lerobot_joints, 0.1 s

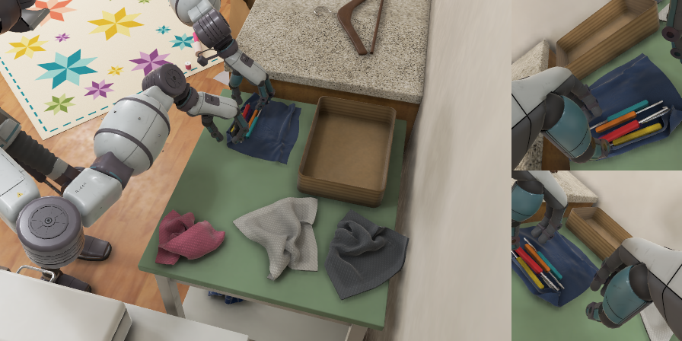R joints 101 30 -82 117 -147 79 -109, 694 75 92, 12 4 -99, 95 28 13, 22, tips 21 37 153, 30 79 154, 6 79 154. L joints 97 62 -77 117 47 -68 60, 713 258 60, -3 0 -100, -100 1 3, 43, tips 21 -26 153, 30 -88 155, 6 -89 154. Torso joints 400. Camera 1004 -855 1079, -16 63 -76, 97 23 -1
{"right_j1.pos": 100.9, "right_j2.pos": 30.2, "right_j3.pos": -82.2, "right_j4.pos": 116.9, "right_j5.pos": -146.9, "right_j6.pos": 79.1, "right_j7.pos": -109.3, "right_grip.pos": 19, "right_thumb_x.pos": 21.3, "right_thumb_y.pos": 36.5, "right_thumb_z.pos": 153.3, "right_index_x.pos": 29.7, "right_index_y.pos": 79.0, "right_index_z.pos": 154.3, "right_middle_x.pos": 5.8, "right_middle_y.pos": 79.5, "right_middle_z.pos": 154.5, "left_j1.pos": 96.9, "left_j2.pos": 62.1, "left_j3.pos": -77.1, "left_j4.pos": 117.2, "left_j5.pos": 47.0, "left_j6.pos": -68.0, "left_j7.pos": 60.0, "left_grip.pos": 36, "left_thumb_x.pos": 21.1, "left_thumb_y.pos": -25.6, "left_thumb_z.pos": 153.3, "left_index_x.pos": 30.1, "left_index_y.pos": -88.4, "left_index_z.pos": 154.7, "left_middle_x.pos": 5.7, "left_middle_y.pos": -88.8, "left_middle_z.pos": 154.4, "t1.pos": 400.4}

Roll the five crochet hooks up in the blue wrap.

{"right_j1.pos": 99.2, "right_j2.pos": 26.6, "right_j3.pos": -84.2, "right_j4.pos": 117.9, "right_j5.pos": -155.4, "right_j6.pos": 82.8, "right_j7.pos": -103.5, "right_grip.pos": 19, "right_thumb_x.pos": 21.6, "right_thumb_y.pos": 37.2, "right_thumb_z.pos": 153.3, "right_index_x.pos": 29.7, "right_index_y.pos": 79.1, "right_index_z.pos": 154.3, "right_middle_x.pos": 5.8, "right_middle_y.pos": 79.5, "right_middle_z.pos": 154.4, "left_j1.pos": 96.9, "left_j2.pos": 63.5, "left_j3.pos": -76.6, "left_j4.pos": 115.9, "left_j5.pos": 49.7, "left_j6.pos": -66.6, "left_j7.pos": 56.9, "left_grip.pos": 34, "left_thumb_x.pos": 21.1, "left_thumb_y.pos": -26.6, "left_thumb_z.pos": 153.3, "left_index_x.pos": 29.1, "left_index_y.pos": -88.4, "left_index_z.pos": 154.7, "left_middle_x.pos": 5.7, "left_middle_y.pos": -88.8, "left_middle_z.pos": 154.5, "t1.pos": 400.4}
